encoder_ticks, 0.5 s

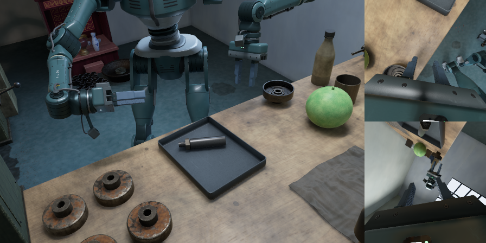R joints 69 10 -66 35 -34 85 -139, 561 24 1001, -30 95 -11, -68 -29 -68, 53. L joints 33 82 -39 132 -108 75 11, 376 316 935, 30 -7 -95, -58 -81 -12, 40. Torso joints 396. Camera 1254 243 1445, -79 -13 -60, -10 99 -8
2828,2163,1300,2441,1662,3018,467,53,2427,2984,1604,3547,818,2905,2171,40,396

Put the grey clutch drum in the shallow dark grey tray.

2828,2164,1300,2442,1662,3017,468,53,2374,3268,1506,3598,843,2559,2354,40,396
